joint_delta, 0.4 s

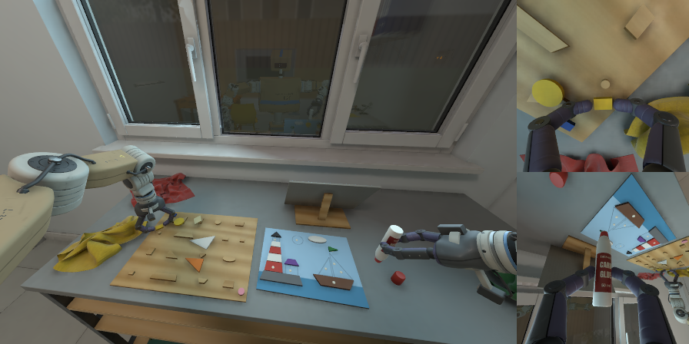R joints 110 65 -99 128 -49 -7 21, 443 -217 192, 51 48 -71, -68 73 0, 19, tips 0 -18 146, 0 18 146. L joints 96 40 -123 45 -69 23 57, 466 508 7, 0 0 -100, -76 65 0, 28, tips 0 23 130, 0 -22 131. Torso joints 414. Base. Head 14 31. Camera 118 22 545, 82 21 -53, 25 -97 0

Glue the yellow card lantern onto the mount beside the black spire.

R500500500500500500500485t500521491i500468483 L500500500500500500500493t500499500i500504500 B500500500
